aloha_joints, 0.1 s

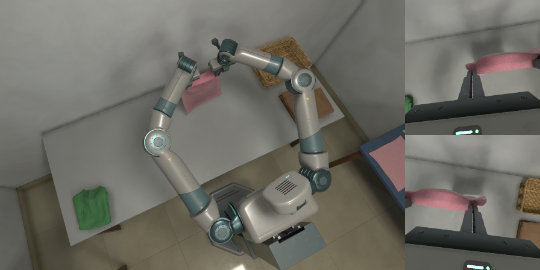R joints 116 16 -103 66 105 -86 48, 762 -92 454, 22 0 -97, 1 -100 0, 4. L joints 115 17 -101 68 103 -88 49, 755 102 454, 22 0 -98, 0 -100 0, 4. Torso joints 774. Base. Camera 149 310 1519, 29 -16 -94, -42 -91 3
[2.007, 0.303, -1.758, 1.188, 1.800, -1.532, 0.864, 0.03, 2.018, 0.271, -1.793, 1.145, 1.831, -1.508, 0.836, 0.03, 0.774, 0.000, 0.000, 0.000]

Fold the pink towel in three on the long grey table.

[2.015, 0.300, -1.767, 1.183, 1.806, -1.527, 0.860, 0.00, 2.020, 0.270, -1.792, 1.139, 1.828, -1.507, 0.835, 0.00, 0.774, 0.000, 0.000, 0.000]
